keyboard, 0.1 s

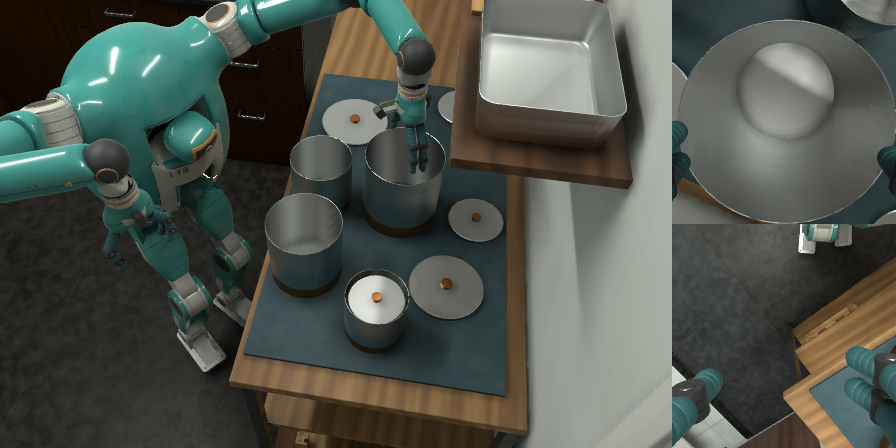R -365 939 668, 0 100 0, 69 0 73, 82, tips 0 -50 146, 12 49 147, -12 49 147. L 157 964 970, 0 100 0, -30 0 95, 126, tips 0 73 145, 12 -72 146, -12 -72 146. Base. Camera 2051, 0 79 61, 100 0 0

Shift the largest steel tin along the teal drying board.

L> d1 f8 w1
